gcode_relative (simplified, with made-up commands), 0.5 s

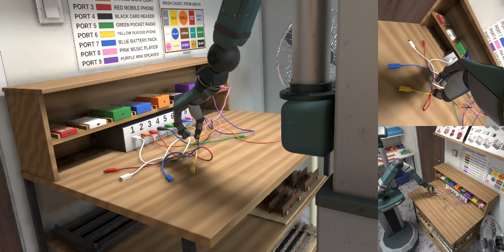R 123 554 870, 17 6 -98, -9 100 4, 19, tips 15 30 124, 24 63 125, 6 64 126. Base. Camera -554 8 1117, 75 61 -25, 61 -79 -8

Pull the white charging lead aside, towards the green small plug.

G91 G1 X45.5 Y31.2 Z-9.9 A2.7 B-6.3 C2.8 S18.9
